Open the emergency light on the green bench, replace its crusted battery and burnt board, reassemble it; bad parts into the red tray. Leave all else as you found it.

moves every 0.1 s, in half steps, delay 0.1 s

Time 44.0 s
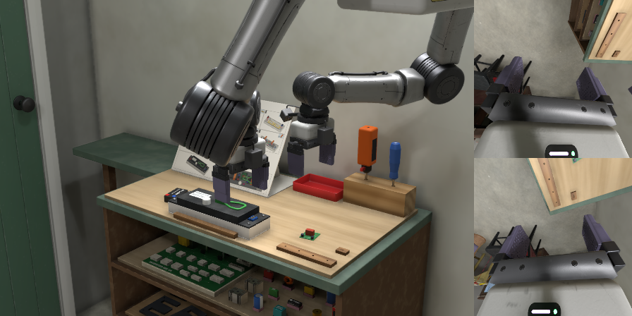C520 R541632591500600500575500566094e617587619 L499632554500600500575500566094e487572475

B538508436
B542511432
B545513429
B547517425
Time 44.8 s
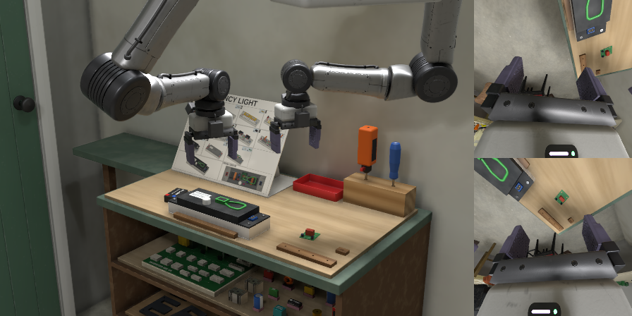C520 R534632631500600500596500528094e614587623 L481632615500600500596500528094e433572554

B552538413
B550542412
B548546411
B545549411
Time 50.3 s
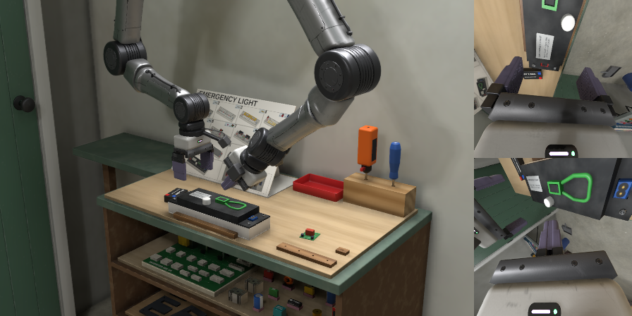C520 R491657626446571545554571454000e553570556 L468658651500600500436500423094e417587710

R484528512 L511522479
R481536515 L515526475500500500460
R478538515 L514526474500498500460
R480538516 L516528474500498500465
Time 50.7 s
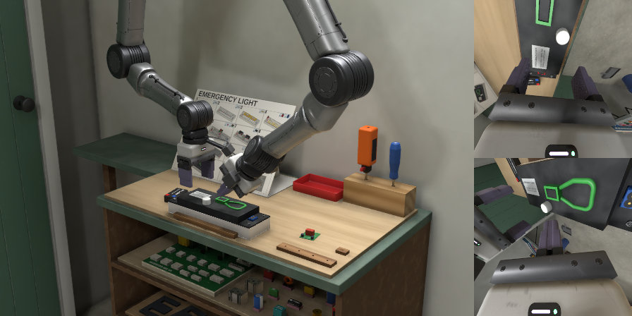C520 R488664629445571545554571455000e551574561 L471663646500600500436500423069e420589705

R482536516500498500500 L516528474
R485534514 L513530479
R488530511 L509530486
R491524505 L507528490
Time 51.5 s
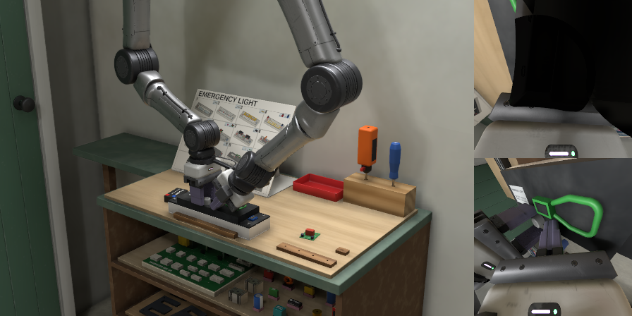C520 R483674632445570545555571456000e548581574 L475674640500600500437500423038e427591695

R499506501
L500500500499500499462
hold
hold
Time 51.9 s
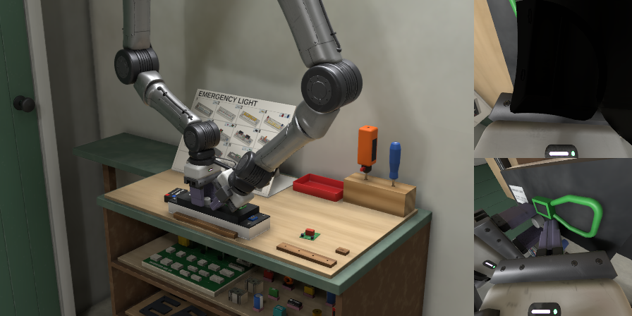C520 R483674632445570545555571456000e548581574 L475674640500600500437500423038e427591695

hold
hold
hold
hold
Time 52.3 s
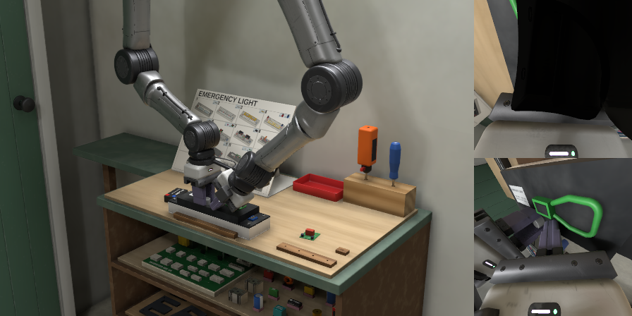C520 R483674632445570545555571456000e548581574 L475674640500600500437500423021e427591695

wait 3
R499510501 L499498501
R499512501 L499494501
R499514501 L499492501
R499516501 L500490500
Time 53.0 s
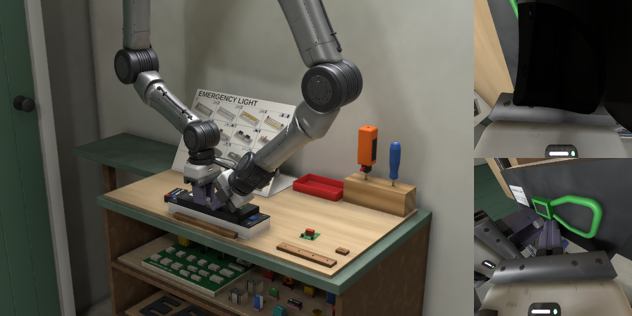C520 R483674632445570545555571456000e549581575 L475674640500600500437500423021e427591696

L500490500
L500488500
hold
hold
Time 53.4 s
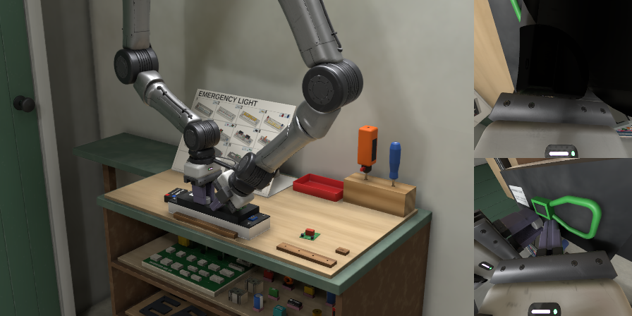C520 R483674632445570545554571456000e549581575 L475674640500600500437499423021e426591696

L497496503
hold
hold
R500510500 L499496501
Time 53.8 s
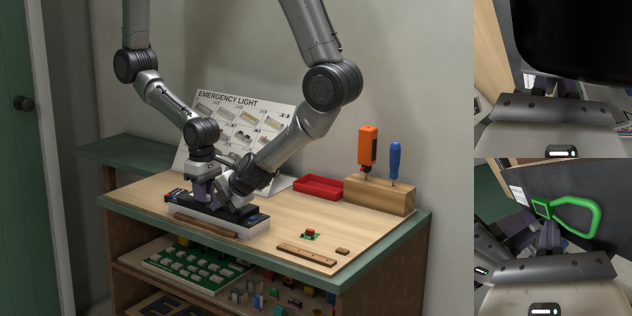C520 R483674632445570545554571456000e549581575 L475672640500600500437500423021e426591696

R500504500 L497490503
R506488495 L493482507
R517470489497500497500 L485478514
R539448486495500494500 L465482527e472490537
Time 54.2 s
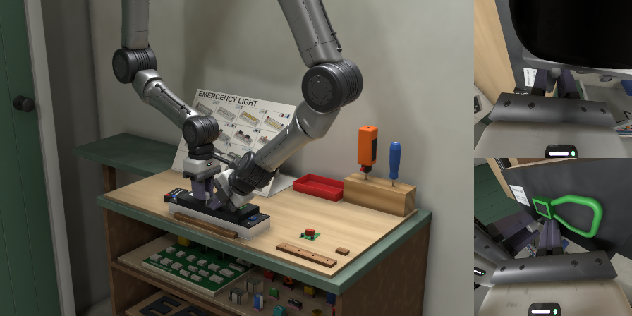C520 R484673632445570545555571456000e549580573 L474670641500600500437500423021e425591697

R560438491490500490540 L442490546
R583436507485500481540 L423500567
R600438522480500472540e520470460 L408506575
R612442532474500467540 L404508579
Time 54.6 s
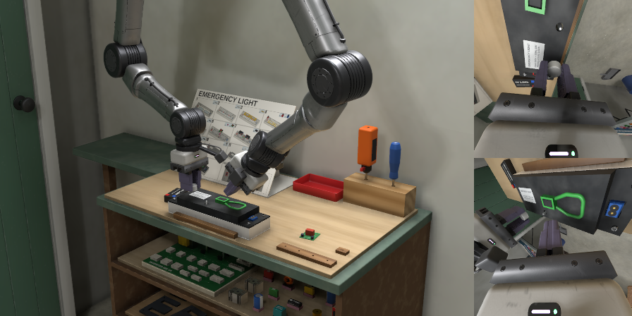C520 R495661631451577540560563451000e550573559 L463667650500600500437500423021e415588707

R616446539473500465540 L405508580
R618444541470500465540 L407508579
R618444541470502465540 L407512576e447452558
R618444541471500464540 L420524567e465464541
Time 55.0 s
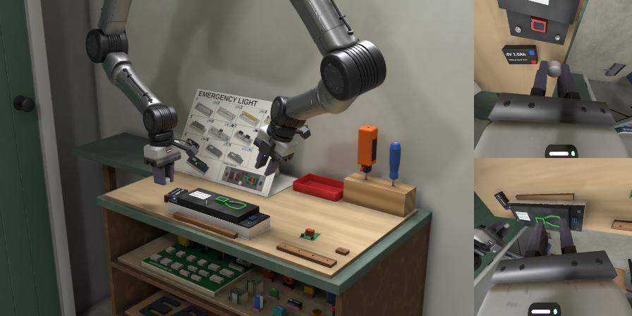C520 R519649638472593523573536442027e557570559 L443669666500600500437500423021e400579720

R616446539474500467532 L436542555
R619452539477500472500 L456562535
R619460536482500481500 L475574520
R618470535489500488500e550476541 L487566509
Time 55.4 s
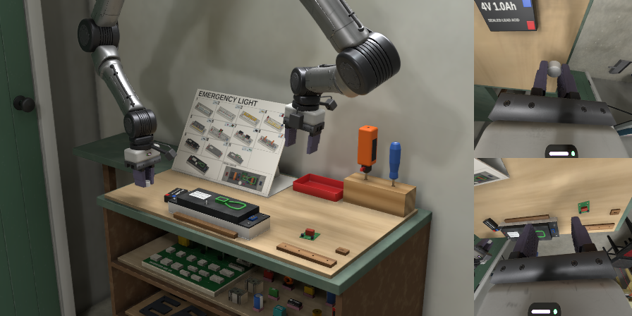C520 R543638647495600505577507437063e567568569 L429677677500600500437500423021e395574726

R616478533495500494500 L493550504
R608484533 L497528503
R595486529 L499514501
R570490519
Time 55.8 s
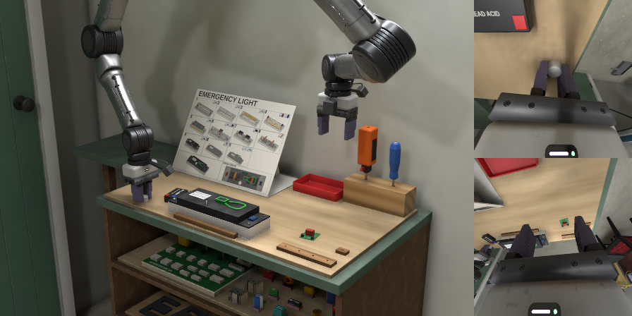C520 R570632655500600500578500437068e577562578 L427688679500600500437500423021e398578721

R545494513 L501502499500500500519
R521498505
hold
hold
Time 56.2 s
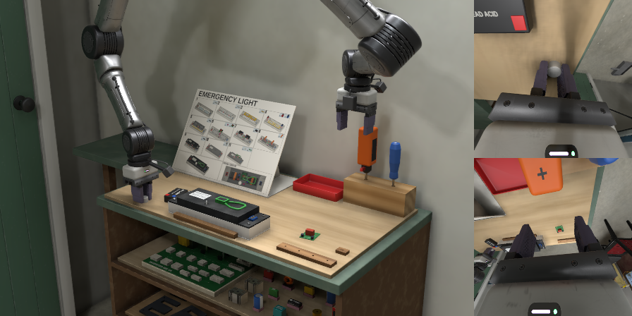C520 R578631657500600500578500437068e579561579 L427688679500600500437500422022e398578721

hold
L499498501
hold
hold
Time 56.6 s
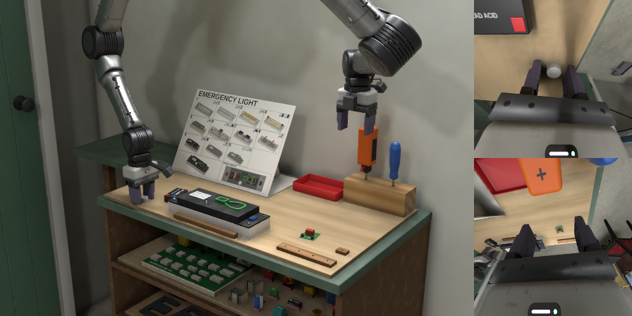C520 R578631657500600500578500437068e579561579 L427689679500600500437500422040e399578721

hold
R507508507 L500492500
R515516516 L499480499
R524528532501500499500 L500460497500494500500
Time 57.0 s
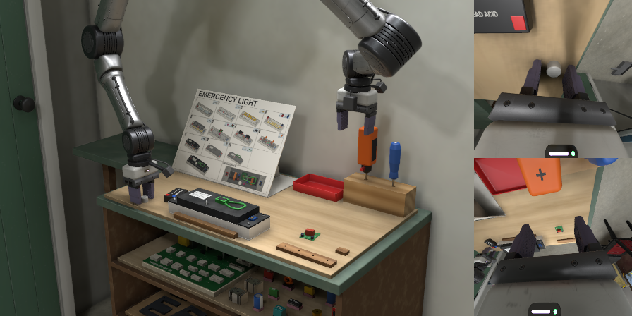C520 R579632658500600500578500437068e579562581 L427687679500600500437500423040e397577722

R534540539 L500440494499488496540
R537544545 L499418490496476493540e454462527
R535542541501502499500 L498404486495468489540e445454524
R529534533 L498402480493462487540e441452517
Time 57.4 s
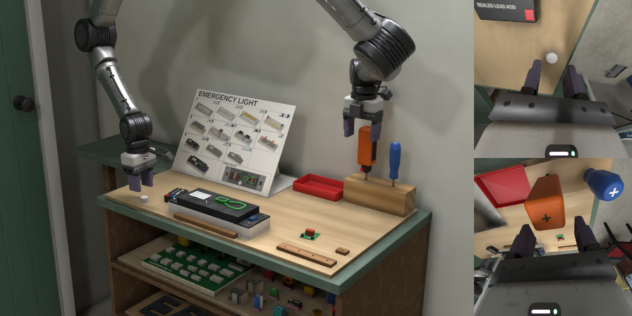C520 R585639665500600500578500437068e578564589 L427676678503600499444500417043e391572725

R522526523 L499408479493462487540
R514518515 L499430484495470491533
R508510509 L499454490496480493500
R503504503 L502480496499490496500
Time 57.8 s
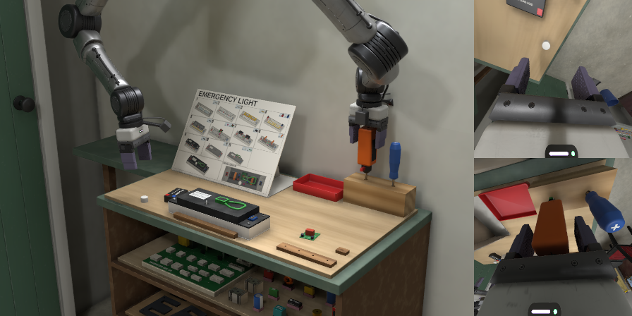C520 R589645671501600501577500436068e576566596 L427657674511599496466500406079e381563727

L500494497
R500500500
L500500500
hold
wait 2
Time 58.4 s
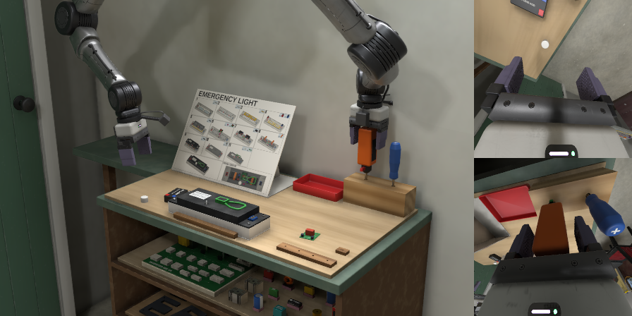C520 R590646671501600501577500436068e576567597 L427655673513599496470500405094e379562727

hold
R500500500499500499460
R500500500499500499460
R499500501500500500460
R500500500500500500460
R500500500500500500460
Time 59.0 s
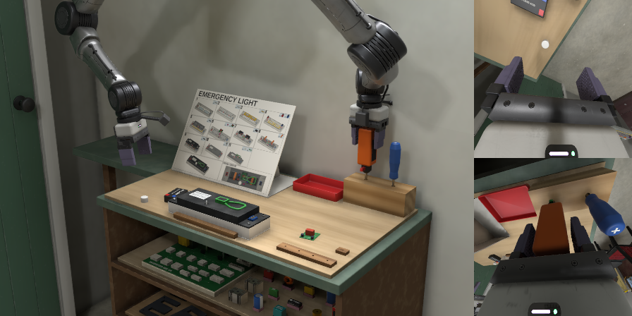C520 R590646671501600501577499436052e576567597 L427655673513599496470500405094e379562727

R500500500500500500460
R500500500500500500490
R500500500500500500490
R500500500500500500490
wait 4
R500490500
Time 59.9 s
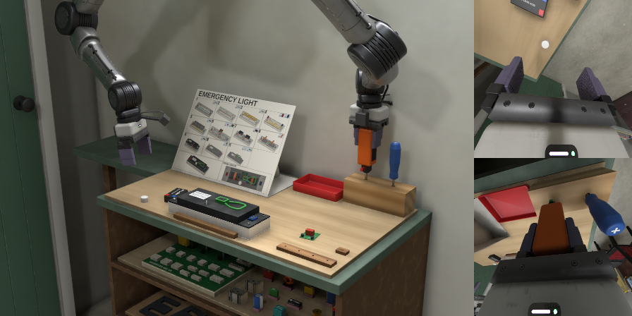C520 R590646671502600500577499436042e576567597 L427655673513599496470500405094e379562727

R500478500
R500452500
R500428500
R497406500e529468475 L501500499500498500500
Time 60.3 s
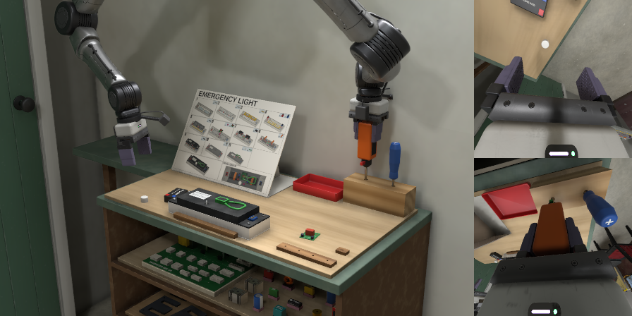C520 R590637671502600500577499436042e579564594 L427655673513599496470500405094e379562727

R486402500e528468477 L501502499497496500500
R456420500e515482481 L504502499490488498500
R424450500e498500489 L506504500484478498500
R388480501 L507506496476468498500
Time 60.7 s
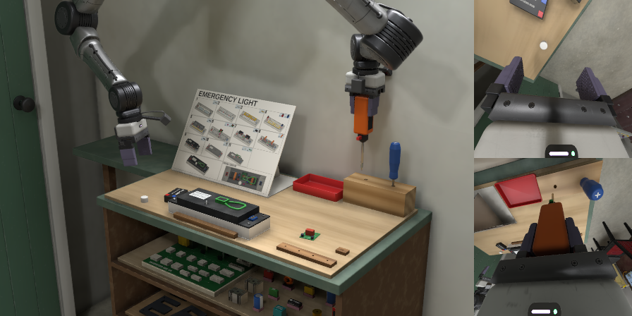C520 R584621671502600501577499436042e582560591 L428655673515599492476496403094e379562728

R371496500 L510508493469462496500
R361504501 L513510496466458496500
R363504503500500503500 L511508495466458496500
R361504501 L514508495466456496500
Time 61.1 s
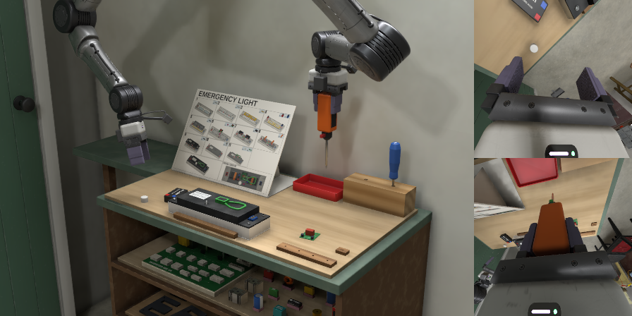C520 R557621671502600500577499436042e576566591 L430657672521595476503475403094e378560728

R363504500 L513508496466456496500
R361504501e442544529 L514508498466456496500
R363504500e438544533 L514506495466458496500
R364504501e431544535 L516506496466458496500
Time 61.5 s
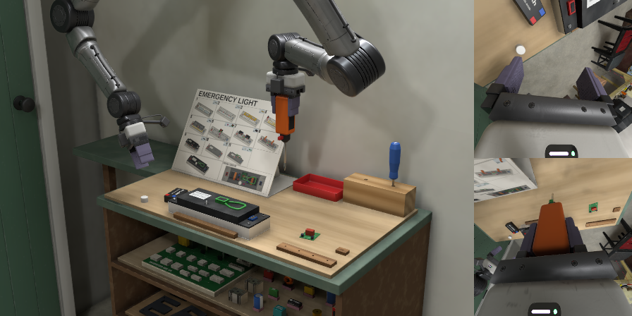C520 R528622670501600500577499436042e565576596 L432658671534586463531452418094e376559727

R363504500e421542536 L514508498468458495500
R361504501e415538536 L517508498469460496500
R363504500500498503500e411536537 L517506492472464496500
R363504500e407532535 L523504489479474498500
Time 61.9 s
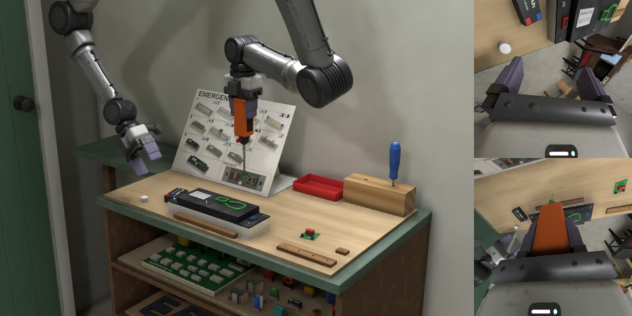C520 R496623670501600500577500436042e544586605 L436660670551574456552433447094e376561724

R366504500e406524534 L525502482487484498500
R380510500e413516530 L532500478494492500500
R400518501e426512523 L532500476
R429532501e446508512 L533500474
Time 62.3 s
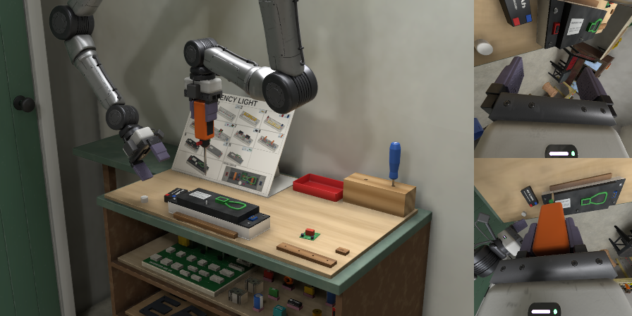C520 R473625670500600500577500437042e529590610 L441660667555571455555429456094e377564721

R455538499e466504505 L529500478
R479534498e483500499 L525500482
R489522500e492500500 L516500491
R496510501 L506500495
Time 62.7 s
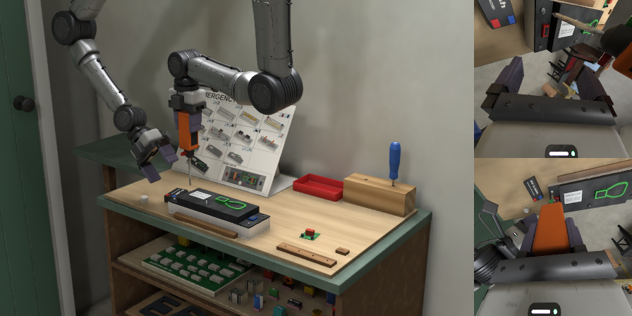C520 R464633669500600500577500437042e521591611 L447660662554571455555430455094e379567718

hold
hold
hold
L504500507
L509500513
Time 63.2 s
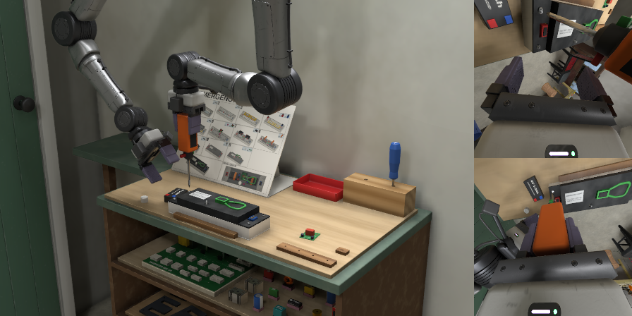C520 R464633670500600500578500437042e520591611 L448660662554571455555430455094e379567717

L514500517
L514500515
L511502512
L508502509
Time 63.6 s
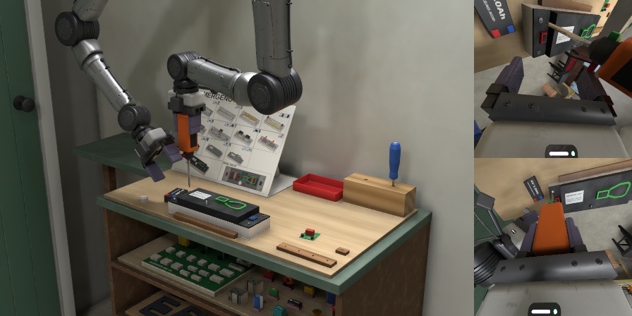C520 R464633670500600500577500437042e521591611 L450660665554571455555430455094e381568721

L503500506
L493500501
L472500502500500500500
L453500508501502499500
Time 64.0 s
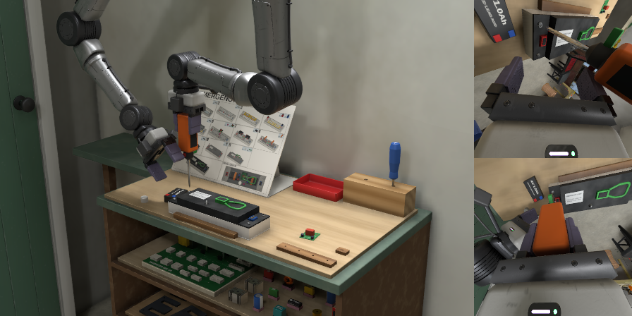C520 R464633670500600500578500437042e521591611 L450660666554571455555429455094e381567721

L438498522508512500500
L438496531521526502500
L448492527537546504500
L461490512549562506500
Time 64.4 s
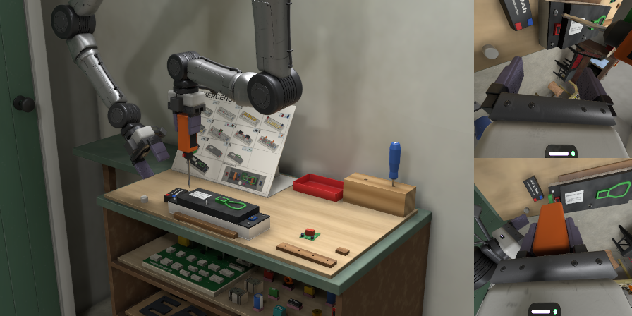C520 R464633670500600500578500437042e521591611 L439660670550574456551433445094e377562724

L473488506556572507500e510494526
L474486505556574507500e516500523
L476486509558574506500e515506513
L474486508555570506500
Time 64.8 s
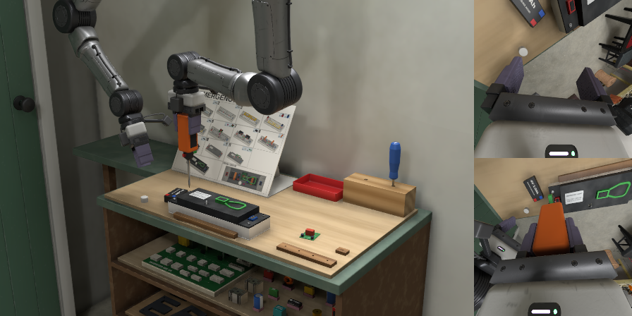C520 R464633670500600500578500437042e521591611 L432657672527591469516464408094e378560729

L480488508547560506500
L484490507538548505500
L490494504523526504500
L497498500
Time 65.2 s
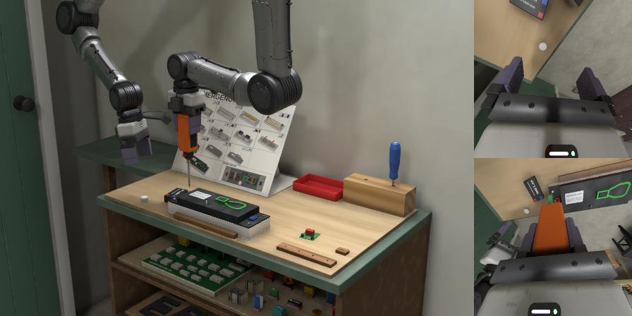C520 R464633670500600500578500437042e521591611 L427655673514599493474497403094e379562729

hold
L501500501500500500500
L500500500
hold
hold
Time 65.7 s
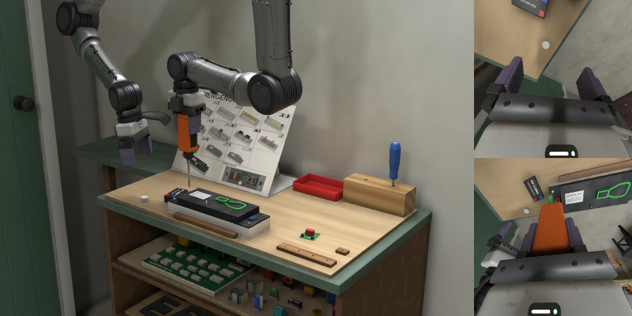C520 R464633670500600500578500437042e521591611 L427655673513599496470500405094e380562728

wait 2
R500502500
R499508501
R497512500
R497514500
